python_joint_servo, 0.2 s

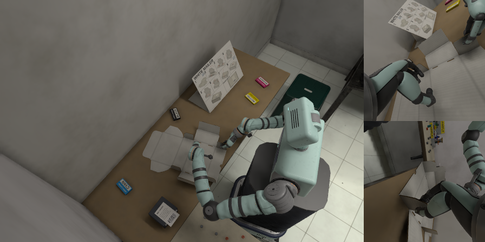R joints -1 24 -26 129 49 -68 -37, 364 -95 56, 57 1 -82, 14 99 10, 11, tips 13 25 105, 17 46 106, 4 51 106. L joints 57 36 -54 94 85 -70 14, 492 27 112, 0 1 -100, -43 90 1, 22, tips 14 -16 93, 13 -64 94, 5 -37 64. Torso joints 285. Base. Camera 260 633 1542, 24 -46 -86, -93 -36 -6
right.servo_j([-0.015, 0.425, -0.453, 2.247, 0.863, -1.194, -0.652])
right.gripper.move(0.011)
right.move_thumb(0.013, 0.025, 0.105)
right.move_index(0.017, 0.046, 0.106)
right.move_middle(0.004, 0.051, 0.106)
left.servo_j([0.995, 0.636, -0.934, 1.649, 1.484, -1.217, 0.252])
left.gripper.move(0.022)
left.move_thumb(0.014, -0.016, 0.093)
left.move_index(0.013, -0.064, 0.094)
left.move_middle(0.005, -0.037, 0.064)
torso.move(0.285)
base.move(0.000, 0.000, 0.000)

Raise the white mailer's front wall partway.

right.gripper.move(0.000)
right.move_thumb(0.013, 0.031, 0.105)
right.move_index(0.017, 0.042, 0.106)
right.move_middle(0.004, 0.045, 0.106)
left.gripper.move(0.081)
left.move_thumb(0.013, 0.021, 0.096)
left.move_index(0.016, -0.104, 0.092)
left.move_middle(0.003, -0.090, 0.095)
